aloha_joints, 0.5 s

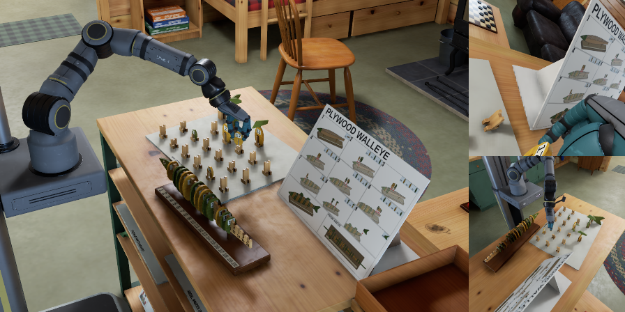R joints -40 57 -75 95 52 38 9, 561 -157 149, 1 1 -100, 61 -79 0, 13, tips 12 21 104, 12 56 105, 6 37 53. Torso joints 582. Base. Camera -117 -1549 1059, 36 76 -53, 90 -43 0
[-0.692, 0.987, -1.305, 1.656, 0.900, 0.659, 0.161, 0.16, 0.012, 0.021, 0.104, 0.012, 0.056, 0.105, 0.006, 0.037, 0.053, 0.582, 0.000, 0.000, 0.000]

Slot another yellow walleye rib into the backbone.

[-0.089, 0.594, -0.870, 1.752, 1.137, 0.537, -0.949, 0.00, 0.014, 0.039, 0.099, 0.015, 0.040, 0.100, 0.006, 0.037, 0.053, 0.581, 0.000, 0.000, 0.000]
